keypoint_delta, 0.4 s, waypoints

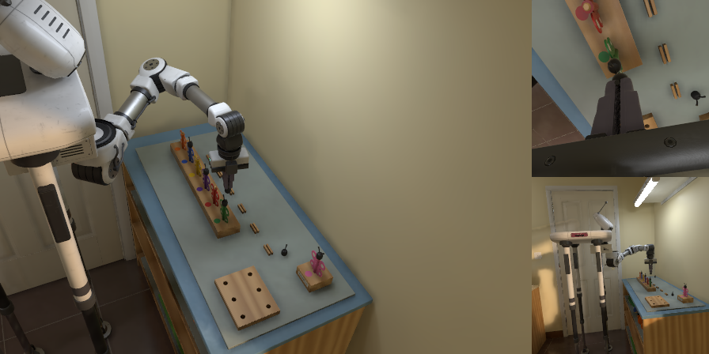R -31 918 1009, 1 100 0, 96 -1 28, 3. Base. Camera 1117, 6 66 75, 100 -9 0

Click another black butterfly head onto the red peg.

R458512567503499500493499503
